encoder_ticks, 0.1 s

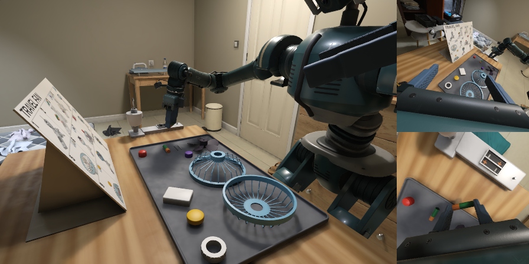R joints 40 60 -35 111 -118 103 72, 441 -352 77, 13 -10 -99, -60 -80 0, 49. L joints 32 54 19 117 -75 90 -9, 412 286 348, 51 -74 -44, -79 -60 9, 110. Torso joints 326. Base. Camera 632 473 362, -33 -87 -36, -94 35 2
2506,2727,1652,3309,708,3224,2864,49,2407,2665,2264,3383,1191,3070,1943,110,326,0,0,2048

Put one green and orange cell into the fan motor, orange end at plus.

2502,2732,1668,3269,719,3235,2923,44,2404,2664,2266,3384,1190,3070,1942,110,326,0,0,2048
